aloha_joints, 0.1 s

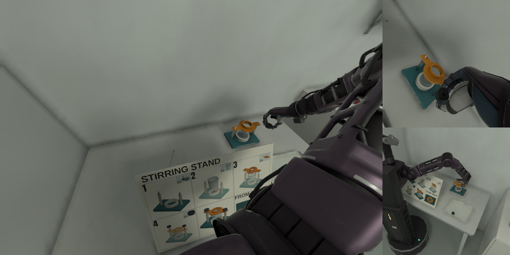R joints -14 125 -60 86 43 38 68, 305 -580 163, 0 1 -100, 100 5 0, 22, tips 13 21 105, 20 56 105, 5 55 105, -8 34 48, -18 34 44. Torso joints 618. Base. Head -30 46. Camera 119 -44 590, 60 -35 -72, -50 -87 0
[-0.248, 2.177, -1.044, 1.499, 0.757, 0.660, 1.193, 0.27, 0.013, 0.021, 0.105, 0.020, 0.056, 0.105, 0.005, 0.055, 0.105, -0.008, 0.034, 0.048, -0.018, 0.034, 0.044, 0.618, 0.000, 0.000, 0.000, -0.525, 0.802]

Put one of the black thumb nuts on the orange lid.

[-0.451, 2.192, -0.844, 1.399, 0.822, 0.561, 1.375, 0.09, 0.014, 0.034, 0.102, 0.019, 0.049, 0.103, 0.005, 0.049, 0.103, -0.009, 0.035, 0.047, -0.018, 0.035, 0.043, 0.619, 0.000, 0.000, 0.000, -0.525, 0.802]
